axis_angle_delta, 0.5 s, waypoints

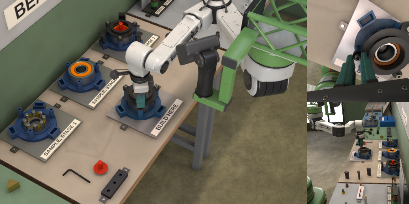R 731 71 90, 0 0 -100, 62 -78 0, 16. Base. Camera 91 1066 1364, 35 -59 -73, -86 -51 0

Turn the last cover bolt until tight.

position: 0.0 0.0 -0.8; rotation: 0.00 0.00 1.00 11.5
base: 0.0 0.0 0.0
